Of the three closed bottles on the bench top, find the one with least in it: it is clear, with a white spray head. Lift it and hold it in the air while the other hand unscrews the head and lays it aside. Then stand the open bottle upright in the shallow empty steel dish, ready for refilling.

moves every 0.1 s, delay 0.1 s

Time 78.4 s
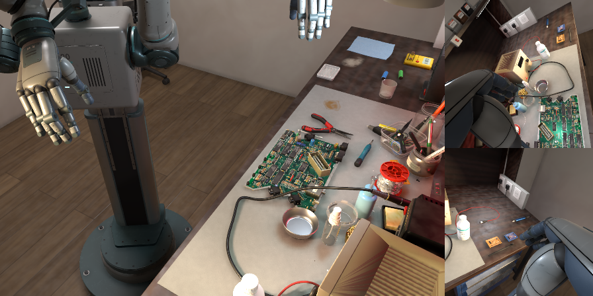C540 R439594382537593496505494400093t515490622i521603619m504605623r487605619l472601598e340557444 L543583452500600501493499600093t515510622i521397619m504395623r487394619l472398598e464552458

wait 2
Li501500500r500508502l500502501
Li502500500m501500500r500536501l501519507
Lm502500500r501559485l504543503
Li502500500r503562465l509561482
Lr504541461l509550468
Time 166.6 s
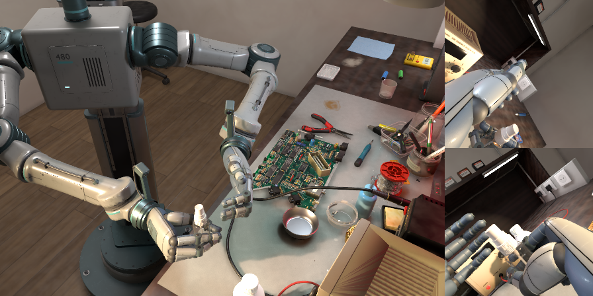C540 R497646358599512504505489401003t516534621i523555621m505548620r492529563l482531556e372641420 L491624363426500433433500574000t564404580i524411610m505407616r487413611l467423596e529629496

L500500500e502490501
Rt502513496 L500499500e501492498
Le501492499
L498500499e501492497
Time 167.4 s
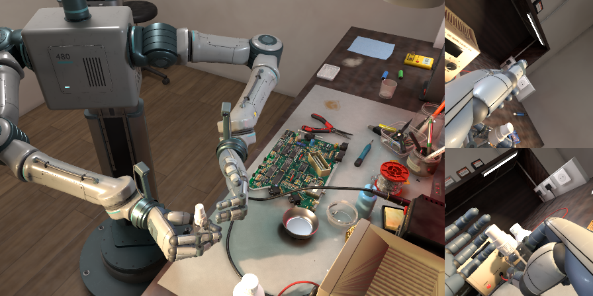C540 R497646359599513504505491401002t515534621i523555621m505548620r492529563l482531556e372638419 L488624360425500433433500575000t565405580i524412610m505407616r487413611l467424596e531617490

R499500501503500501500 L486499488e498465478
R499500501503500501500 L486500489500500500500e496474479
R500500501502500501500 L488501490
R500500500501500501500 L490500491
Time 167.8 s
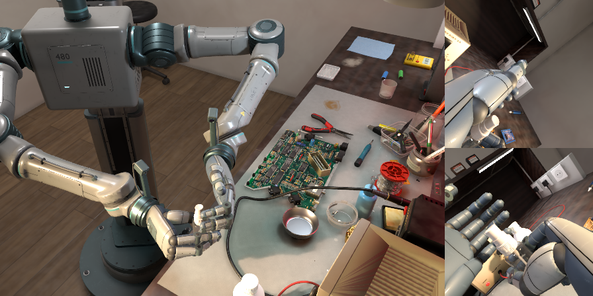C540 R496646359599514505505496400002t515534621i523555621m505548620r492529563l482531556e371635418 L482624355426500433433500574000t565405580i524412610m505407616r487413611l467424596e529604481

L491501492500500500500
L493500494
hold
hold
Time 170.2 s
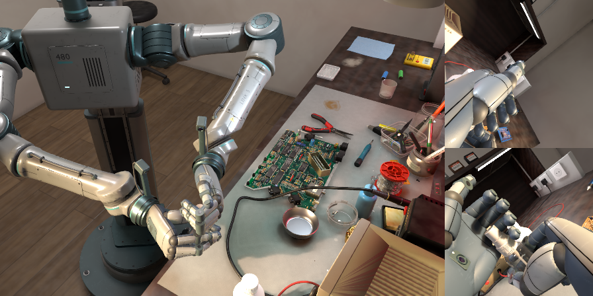C540 R496646359599515505505496400002t514534621i523555621m505548620r492529563l482531556e371634417 L478625351426500433433500574000t561403579i521458583m505459585r489462581l473461575e527600476

Lt495498499i500502495m500502495r500501496l500501498
Li500502495m500502495r500501496l500501498
Lt497499500i500501495m500501495r500501496
Rt503515495m500498499 Li500501495m500501495r500501496l500501498
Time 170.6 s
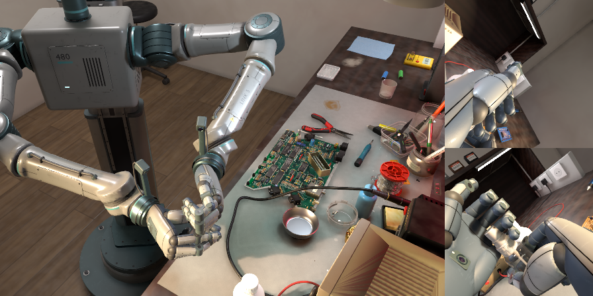C540 R496646359599515505505496400002t514534621i523555621m505548620r492529563l482531556e371634417 L478625351426500433433500574000t556401578i521459578m505460580r489463577l473462574e527600476

Rt504517494i498490496m500497498 Li500501495m500501495r500501496
Rt504519493i498489496m500496498 Lm500501495r500501496l500501498
Rt504520492i497488496 Li500501495m500501495r500501496
Ri498490496 Li500501495m500501494r500501496
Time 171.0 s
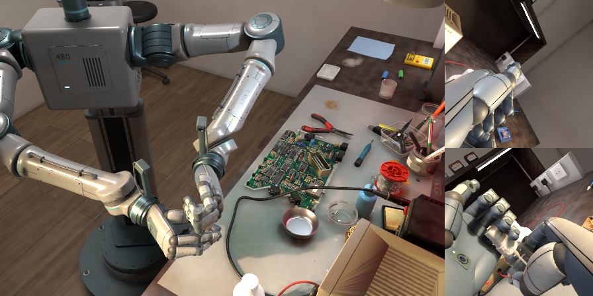C540 R496646359599515505505496400001t514535620i523554621m506548620r492529563l482531556e371634417 L478625351426500433433500574000t554400578i521461575m505462577r489464574l473462573e527600475

Lm500500495l499501498
Lt502501500i500498502m500498503r500498503l499499501
Lt507503501i500493512m500491515r500493513l499498504
Lt508503501i500489517m500487519r500490517l499495507
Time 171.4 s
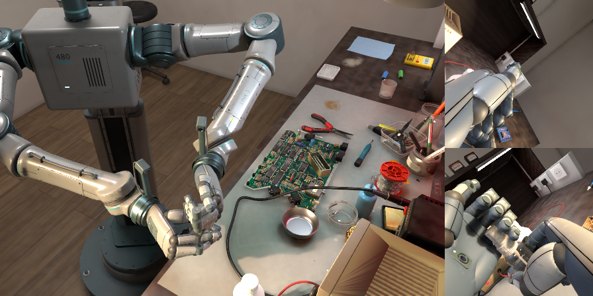C540 R496646359599515505505496400001t515535620i524555621m506548620r492529563l482531556e371634417 L478625351425500433433500575000t555401578i521462574m505463576r489465573l473462573e527600475

Lt507503501i501488516m500489516r500488517l499495507
Rt503512497i498491497m499500500 Lt505502501i501491511m500491511l499495506
Ll499495505
Ll500497503
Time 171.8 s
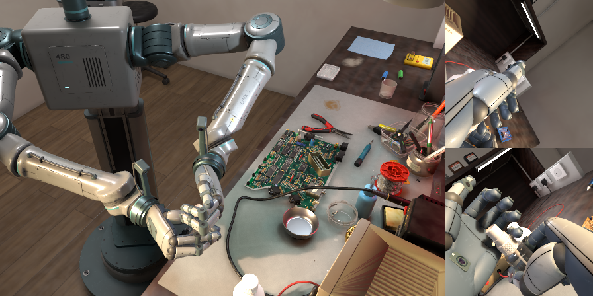C540 R496646359599515505505497400001t515535620i524555621m506548620r492529563l482531556e371634417 L478626351426500433433499574000t563404579i521450591m505451595r488453591l472457580e527600476

Ri498492497m500499499 Lr500499501l500499501
Ll500500499
L499500500
L499502500
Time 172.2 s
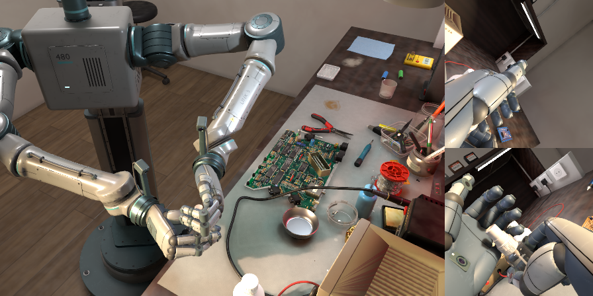C540 R496646359599515505505497400002t515535621i523555621m505549620r492529563l482531556e371634417 L478626351426500433433500574000t564404580i522449594m505448598r489452593l472454583e527600476

L498503500
hold
hold
hold
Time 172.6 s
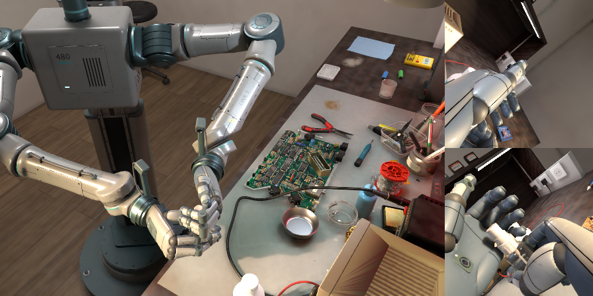C540 R496646359599515505505497400001t515535621i523555621m505549620r492529563l482531556e371634417 L477626351426500433433500574000t564404580i522449594m505448598r489451593l472454582e527600475

Rt503519492i498488495m500494497l501500501 Li499512487m500513486r500513487l501510489
Rt503521491i497487495m500493497
Li500511487m500512485r500512486l501509489
Rt503522490i497488495m500493496 Li501500500m500499500r500499500l500499501
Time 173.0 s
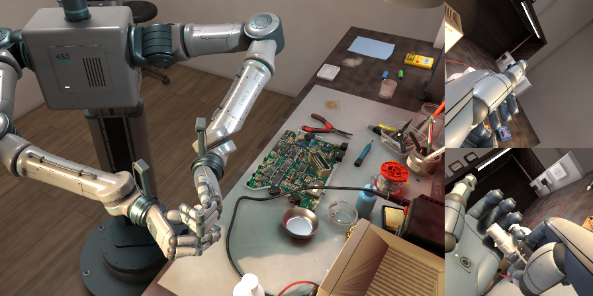C540 R496646359599515505506496400000t516536620i523553620m506548620r492529563l482530556e371634417 L477626351426500433433500574000t564404580i521457585m505458589r489461584l472461575e527600475

Rt504525488i498486494m499492495 Lt498499500i501500500m500500499r500499500l500499500
Rt505529485i498484493m498491494 Lt497498499i500500499m500500498r500500499l500499500
R499500499501500500500t505530484i499484493 Lt496498499i500501497m500501497r500501498l500500499
R499500499t504529485m498491494 Li500501496m500501496r500501497l500500499
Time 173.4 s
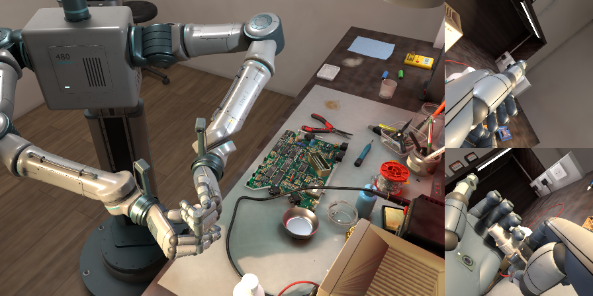C540 R497646359599515505505496400000t515537619i523552620m507547619r492529563l482530556e371634417 L477626351425500433433500575000t563403579i522460581m505460583r489463580l473462574e527600475

Lt496499500i500501496m500501496r500501497
Lt496498499i500501495m500501494r500501496l500501498
Lt496498499i500501495m500501494r500501496
Lt496499499i500501495m500501494r500501496
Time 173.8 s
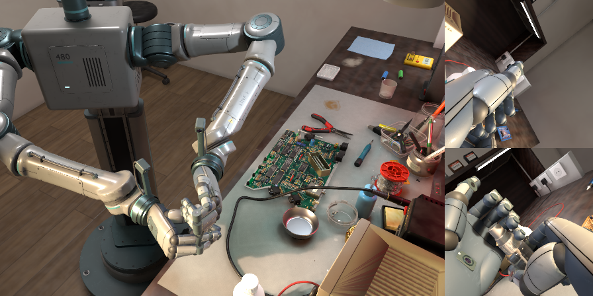C540 R497646360599515505505497400000t515537619i521553620m506547619r492529563l482530556e371634417 L477626351425499433433500575000t558401579i522461576m505461578r489464577l473462574e527600475

Li500501495m500501495r500501496l500501498
Lt498500500i500501495m500501494r500501496
Li500501495r500501496
Li500501495m500501494r500501496l500501498
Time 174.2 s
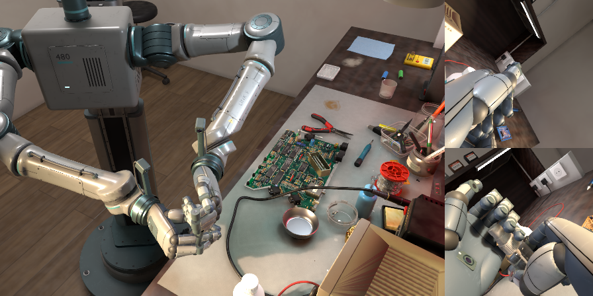C540 R497646360599515505505497400000t515537619i521553620m506547619r492529563l482530556e371634417 L477626351425499433433500575000t554400578i522463572m505464575r489466572l473462573e527600475

Li500500495r500500496
Li500500495m500500494r500500496
Li500500495m500500494r500500496l500501498
hold
Li500500495m500500494r500500496
L502500499500495500500r500500496l500501498
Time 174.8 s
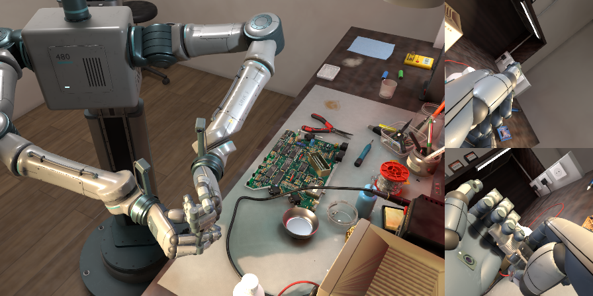C540 R497646360599515505505497400000t515537619i521553620m506547619r492529563l482530556e371634417 L477626351425499433433500575000t554400578i521466569m505467571r489468569l473463572e527600475

L504500497500488500500i501500495m500500494r500500496
Rt503528486m499490494 L506500496501482499500i501500495r500500496
L507500496501479499500m500500494r500500496l500501498
L505500498501484500500i500500495r500500496
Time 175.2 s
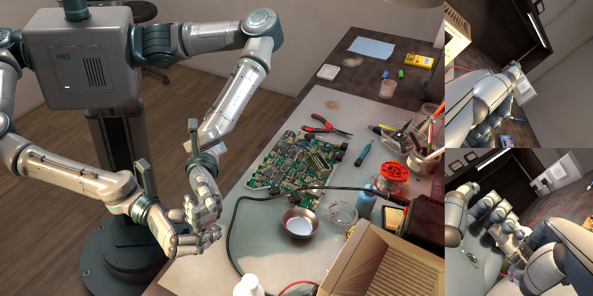C540 R497646360599515505505497400000t515537619i521553620m506547619r492529563l482530556e371633417 L479626349440499420420500560000t554400578i522467566m505468568r489469567l473463572e523592469

L503501500501493500500i500500495m500500494r500500496l500501498
Lr500500496
Li500499495m500499494r500500496l500501498
Lm500499494r500500496
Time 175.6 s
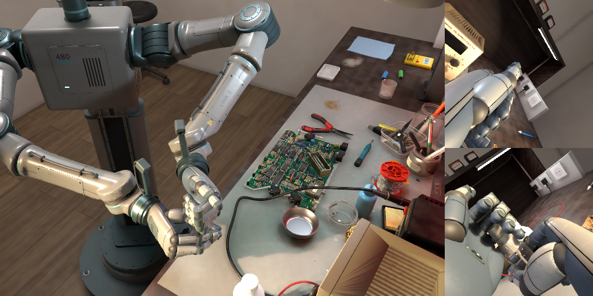C540 R497646360599516505505497400000t515537619i521552620m505547619r492529563l482530556e371634417 L480626348448499414414500552000t554400578i522469563m505470564r489470565l473464571e521590467

L500500500i500499496r500500496l500501498
L499500500m500499495r500500496
Rt502529486i499485494 L499500499m500499495r500500496l500501498
L499500499m500499495r500500496
